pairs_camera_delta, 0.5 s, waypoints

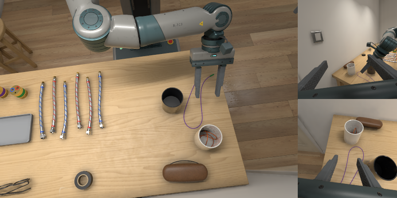R 211 -21 684, 9 83 56, -100 7 4, 60. L 469 -210 508, -69 71 -14, -72 -65 26, 128. Camera 751, -6 -34 -94

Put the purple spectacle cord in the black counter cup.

R: position x=-14 y=-24 z=+80 rotation rx=+0.8 ry=+2.7 rz=+8.3 | L: position x=+0 y=+0 z=+0 rotation rx=-0.1 ry=+0.0 rz=+0.0
